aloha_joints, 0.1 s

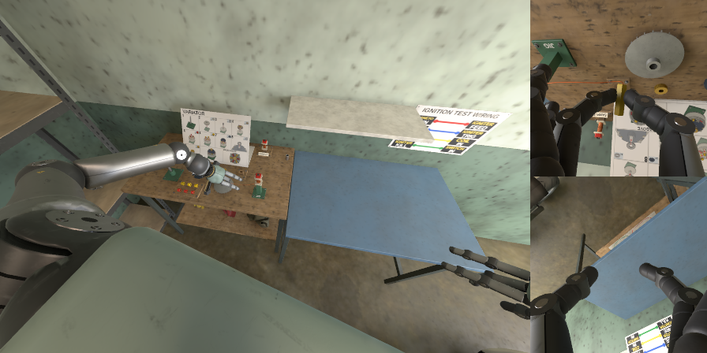R joints 13 126 -30 138 -43 9 62, 349 -419 1185, 20 9 -98, 35 92 15, 46, tips 0 -32 145, 23 103 129, 0 31 147, -23 103 129. L joints 27 71 -51 100 -43 -23 12, 522 414 955, 42 -7 -91, -3 100 -9, 3, tips 0 14 143, 23 -77 146, 0 -7 146, -23 -77 145. Torso joints 931. Base. Head 23 52. Camera 122 30 1650, 56 24 -79, 39 -92 0
[0.464, 1.235, -0.889, 1.753, -0.757, -0.405, 0.204, 0.02, 0.000, 0.014, 0.143, 0.023, -0.077, 0.146, 0.000, -0.007, 0.146, -0.023, -0.077, 0.145, 0.234, 2.191, -0.531, 2.411, -0.744, 0.163, 1.090, 0.36, 0.000, -0.032, 0.145, 0.023, 0.103, 0.129, 0.000, 0.031, 0.147, -0.023, 0.103, 0.129, 0.931, 0.000, 0.000, 0.000, 0.401, 0.908]

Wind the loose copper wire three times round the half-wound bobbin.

[0.475, 1.202, -0.888, 1.689, -0.723, -0.402, 0.154, 0.00, 0.000, -0.016, 0.127, 0.023, -0.077, 0.146, 0.000, 0.040, 0.101, -0.023, -0.077, 0.146, 0.237, 2.193, -0.535, 2.413, -0.743, 0.162, 1.090, 0.36, 0.000, -0.033, 0.145, 0.023, 0.103, 0.129, 0.000, 0.031, 0.147, -0.023, 0.103, 0.129, 0.931, 0.000, 0.000, 0.001, 0.399, 0.908]
